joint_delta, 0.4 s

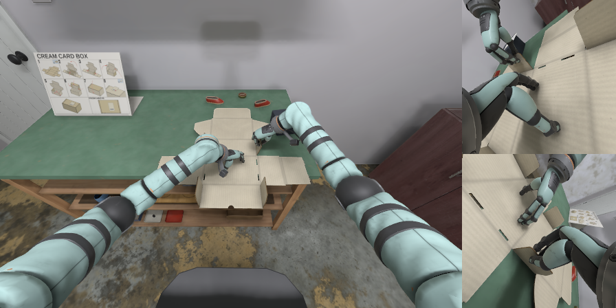R joints 57 21 -20 57 92 -87 -52, 620 -111 879, 27 0 -96, 0 100 0, 0, tips 13 31 104, 19 42 105, 2 42 105. L joints 47 19 -42 83 60 -72 22, 530 -4 833, 2 -2 -100, -67 74 -3, 81, tips 14 6 102, 18 -89 104, 4 -90 105. Torso joints 266. Base. Head 1 44. Camera 125 1 1390, 65 1 -76, 1 -100 0

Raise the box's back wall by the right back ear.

R461521491597506478566500t501517493i497492496m502492495 L503496496483504495499499t500500500i501499500m498500501 B500500500
